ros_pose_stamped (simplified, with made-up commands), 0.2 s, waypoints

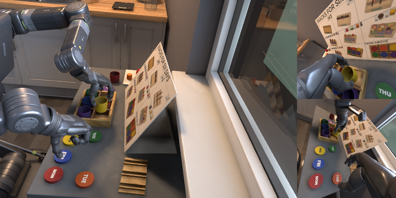R 442 -346 141, 0 0 -100, 64 77 0, 62, tips 15 8 124, 24 85 126, 6 85 126, -10 40 66, -21 39 59. L 491 -65 104, 0 0 -100, -75 -67 0, 45, tips 15 -15 124, 24 -75 125, 6 -75 125, -10 -43 56, -22 -42 51. Base. Camera 597 -821 641, 8 82 -56, 100 -5 8
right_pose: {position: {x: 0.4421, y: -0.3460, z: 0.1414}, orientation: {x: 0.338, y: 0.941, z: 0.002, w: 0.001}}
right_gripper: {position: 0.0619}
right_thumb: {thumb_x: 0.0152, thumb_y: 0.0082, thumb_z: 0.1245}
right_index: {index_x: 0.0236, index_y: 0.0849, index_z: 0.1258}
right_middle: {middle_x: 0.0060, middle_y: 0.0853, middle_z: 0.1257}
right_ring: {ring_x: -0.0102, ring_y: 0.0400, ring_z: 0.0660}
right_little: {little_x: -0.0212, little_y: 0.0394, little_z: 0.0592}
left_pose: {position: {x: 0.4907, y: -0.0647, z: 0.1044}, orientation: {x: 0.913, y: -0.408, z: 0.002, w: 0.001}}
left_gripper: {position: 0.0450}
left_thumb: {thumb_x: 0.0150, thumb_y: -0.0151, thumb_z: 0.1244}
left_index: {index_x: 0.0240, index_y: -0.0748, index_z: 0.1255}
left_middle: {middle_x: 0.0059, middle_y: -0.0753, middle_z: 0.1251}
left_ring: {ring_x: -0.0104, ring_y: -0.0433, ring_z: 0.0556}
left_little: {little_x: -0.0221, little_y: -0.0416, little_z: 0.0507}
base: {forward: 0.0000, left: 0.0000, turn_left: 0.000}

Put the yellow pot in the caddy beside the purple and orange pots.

right_pose: {position: {x: 0.4421, y: -0.3461, z: 0.1413}, orientation: {x: 0.338, y: 0.941, z: 0.002, w: 0.001}}
right_thumb: {thumb_x: 0.0153, thumb_y: 0.0074, thumb_z: 0.1245}
right_index: {index_x: 0.0236, index_y: 0.0854, index_z: 0.1257}
right_middle: {middle_x: 0.0060, middle_y: 0.0854, middle_z: 0.1257}
right_ring: {ring_x: -0.0103, ring_y: 0.0399, ring_z: 0.0659}
right_little: {little_x: -0.0216, little_y: 0.0394, little_z: 0.0585}
left_pose: {position: {x: 0.4902, y: -0.0651, z: 0.0983}, orientation: {x: 0.913, y: -0.408, z: 0.004, w: 0.000}}
left_gripper: {position: 0.0305}
left_thumb: {thumb_x: 0.0159, thumb_y: -0.0244, thumb_z: 0.1235}
left_index: {index_x: 0.0236, index_y: -0.0715, index_z: 0.1247}
left_middle: {middle_x: 0.0058, middle_y: -0.0702, middle_z: 0.1240}
left_ring: {ring_x: -0.0102, ring_y: -0.0428, ring_z: 0.0559}
left_little: {little_x: -0.0214, little_y: -0.0408, little_z: 0.0515}
base: {forward: 0.0000, left: 0.0001, turn_left: 0.000}
